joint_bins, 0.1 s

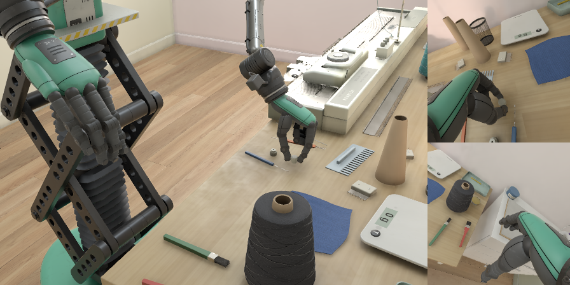R joints 86 90 -94 130 -126 56 -128, 421 -308 287, 0 0 -100, 100 0 0, 96, tips 15 -12 123, 21 106 124, 4 106 125, -13 107 122, -28 104 102. L joints 49 47 -90 93 9 -47 108, 483 172 31, 9 -24 -97, -94 -34 0, 5, tips 15 -31 124, 16 -58 125, 7 -44 65, -10 -41 58, -21 -40 52. Torso joints 331. Camera 897 -633 586, -54 68 -50, 79 61 -4

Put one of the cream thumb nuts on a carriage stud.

128 128 128 128 128 128 128 255 128 128 128 128 128 128 128 128 128 128 128 128 128 128 128 129 133 129 134 131 126 126 0 128 128 128 128 128 128 128 128 128 128 128 128 128 128 128 128
